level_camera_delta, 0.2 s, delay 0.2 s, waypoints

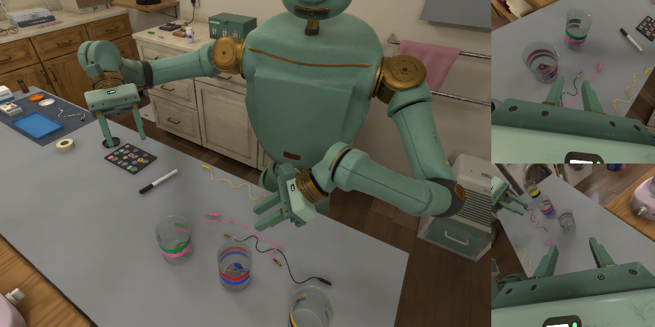R -276 375 528, 35 64 -68, -89 0 -45, 60. L 33 481 382, -72 69 -2, -3 0 100, 34. Camera 593, 0 65 76, 100 0 0

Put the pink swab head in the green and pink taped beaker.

R500500500500500500500 L435546555500500500500
